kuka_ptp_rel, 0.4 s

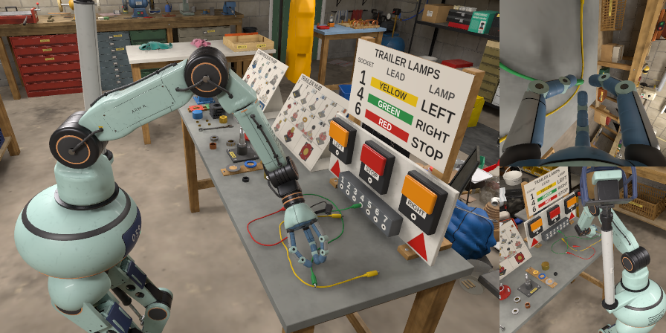R joints -4 50 95 93 -48 -1, 590 -140 866, 33 -71 -62, -32 -70 64, 23, tips 0 -20 147, 17 9 146, -17 10 147. Torso joints 288. Base. Camera 430 -835 1545, -2 87 -50, 100 2 1

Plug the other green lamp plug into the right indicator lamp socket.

PTP_REL {A1 -1.76, A2 4.35, A3 -8.40, A4 10.16, A5 -8.80, A6 5.80}
GRIP(23.7)
